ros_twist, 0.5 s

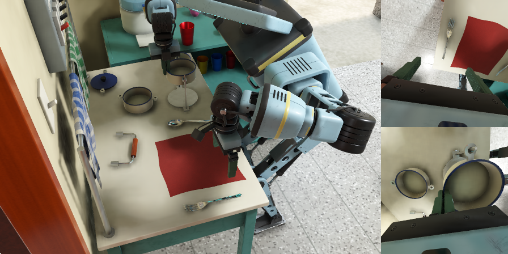R 433 -118 281, 0 1 -100, -100 5 0, 3. L 395 431 344, 0 0 -100, 0 -100 0, 110. Base. Camera 662 1095 1145, -18 -70 -69, -96 28 -3

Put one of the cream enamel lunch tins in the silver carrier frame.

right_twist: {linear: {x: 0.000, y: 0.000, z: -0.079}, angular: {x: 0.00, y: 0.00, z: 0.00}}
right_gripper: {position: 0.000}
left_twist: {linear: {x: 0.000, y: 0.000, z: 0.000}, angular: {x: 0.00, y: 0.00, z: 0.00}}
left_gripper: {position: 0.110}
cmd_vel: {linear: {x: 0.000, y: 0.000}, angular: {z: 0.000}}
